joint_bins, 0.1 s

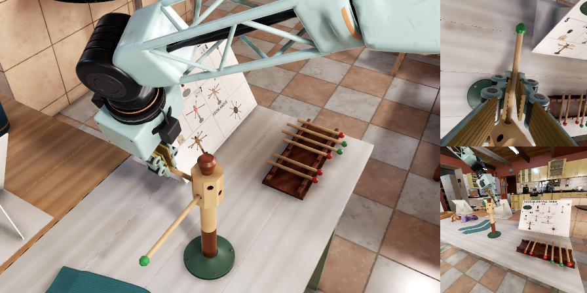R joints -3 53 64 -25 58 -164, 1060 -63 257, 14 -35 -93, -3 -94 34, 8. Torso joints 143. Camera 653 400 856, 38 -63 -67, -86 -51 0

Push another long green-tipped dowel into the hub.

128 128 128 128 128 128 38 128
